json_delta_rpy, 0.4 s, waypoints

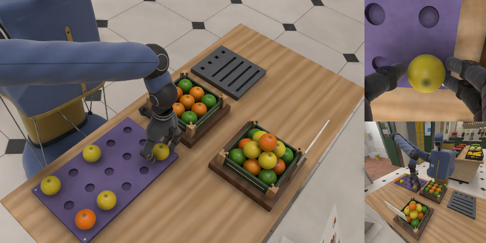R 664 51 30, 1 -1 -100, -12 99 -1, 57, tips 0 -41 176, 15 39 178, -15 39 178. Base. Camera 1122 -370 945, -43 47 -77, 67 74 8

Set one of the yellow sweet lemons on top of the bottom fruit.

{"arm": {"position": {"x": 0.2, "y": -0.7, "z": -0.4}, "rotation": {"roll": 0.1, "pitch": 0.0, "yaw": 0.0}, "grip": 0.33, "thumb": {"thumb_x": 0.0, "thumb_y": 4.5, "thumb_z": 0.0}, "index": {"index_x": 0.0, "index_y": -4.5, "index_z": 0.0}, "middle": {"middle_x": 0.0, "middle_y": -4.5, "middle_z": 0.0}}}
